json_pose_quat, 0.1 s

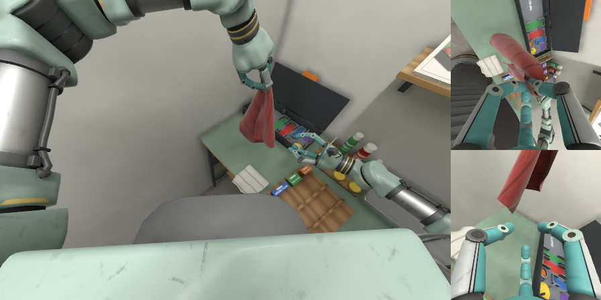R 430 -292 1003, 66 73 -17, 74 -67 -5, 46, tips 0 -31 147, 27 16 147, -27 15 146. L 484 -132 1229, 16 -44 -88, 73 -55 40, 0, tips 0 10 144, 3 -4 142, -7 -4 143. Base. Head -3 56. Camera 96 -7 1492, 55 -3 -83, -5 -100 0
{"right": {"position": [0.430, -0.292, 1.003], "rotation": [0.277, -0.707, -0.295, -0.580], "gripper": 0.046, "thumb": [0.000, -0.031, 0.147], "index": [0.027, 0.016, 0.147], "middle": [-0.027, 0.015, 0.146]}, "left": {"position": [0.484, -0.132, 1.229], "rotation": [0.240, 0.880, 0.409, -0.023], "gripper": 0.000, "thumb": [0.000, 0.010, 0.144], "index": [0.003, -0.004, 0.142], "middle": [-0.007, -0.004, 0.143]}, "base": [0.000, 0.000, 0.000], "head": [-0.053, 0.979]}

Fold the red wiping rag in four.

{"right": {"thumb": [0.000, -0.030, 0.147]}, "left": {"gripper": 0.019, "thumb": [0.000, -0.011, 0.130], "index": [-0.018, 0.011, 0.121], "middle": [0.018, 0.010, 0.122]}}
